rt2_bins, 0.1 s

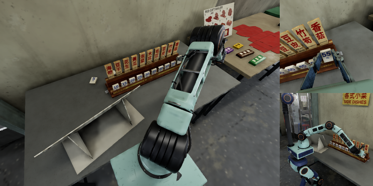R 507 -546 893, 84 5 -55, 1 -100 -8, 41. Base. Camera -15 99 1461, 53 -29 -80, -48 -88 0

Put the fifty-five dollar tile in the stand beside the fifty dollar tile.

0 130 127 127 128 127 127 200 128 128 128
